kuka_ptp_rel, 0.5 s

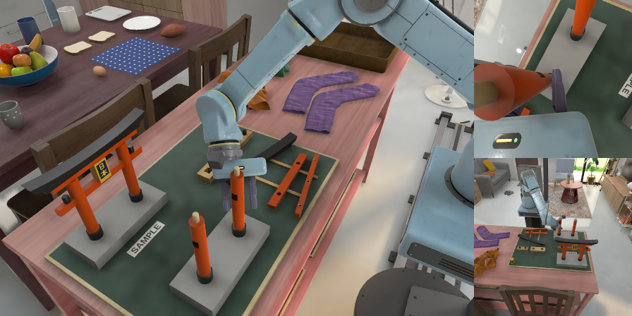R joints -17 51 15 87 20 68 35, 499 369 132, -43 56 -71, 79 62 1, 42. Torso joints 540. Base. Camera 232 748 660, 41 -63 -66, -85 -52 -3

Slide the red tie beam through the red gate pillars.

PTP_REL {A1 7.37, A2 -5.14, A3 -1.07, A4 7.49, A5 0.41, A6 0.26, A7 -3.99}
GRIP(38.6)
